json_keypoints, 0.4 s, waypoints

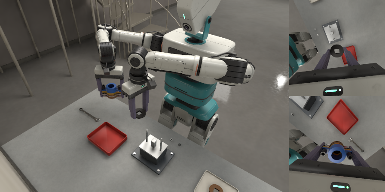R 422 -243 1049, 0 0 -100, 61 -79 0, 100. L 470 -6 1110, 0 0 -100, 99 -12 0, 56. Base. Camera 892 391 1671, -58 -51 -63, -66 75 1
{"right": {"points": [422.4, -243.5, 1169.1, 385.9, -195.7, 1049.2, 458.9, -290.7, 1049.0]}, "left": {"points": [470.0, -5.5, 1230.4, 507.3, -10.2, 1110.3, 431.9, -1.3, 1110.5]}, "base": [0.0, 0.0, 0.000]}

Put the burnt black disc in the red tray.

{"right": {"points": [421.4, -243.3, 1172.4, 388.0, -199.5, 1052.5, 454.9, -286.5, 1052.4]}, "left": {"points": [469.1, -6.0, 1230.8, 501.8, -10.1, 1110.8, 436.2, -2.3, 1110.8]}, "base": [10.5, -1.2, -0.169]}
